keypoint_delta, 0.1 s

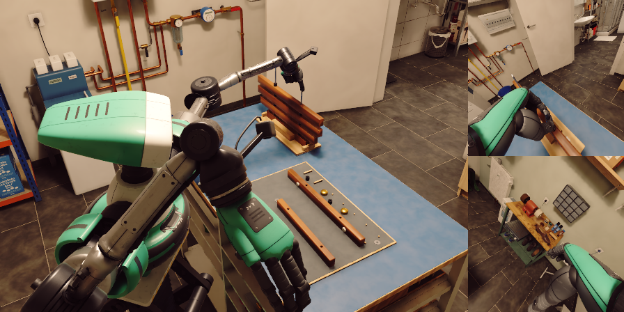R 29 502 404, 0 100 0, 70 0 -72, 96, tips 15 -12 123, 21 106 124, 4 106 125, -13 107 122, -28 104 102. L 238 812 1592, 37 93 5, 10 1 -100, 3, tips 15 -34 125, 16 -60 126, 7 -44 65, -10 -43 57, -22 -41 52. Base. Camera 1096, -3 58 81, 100 5 0

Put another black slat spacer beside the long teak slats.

R500500500 L499550500500501503501501494t500492498i502508497m500500500r500500500l501501501 B500500500
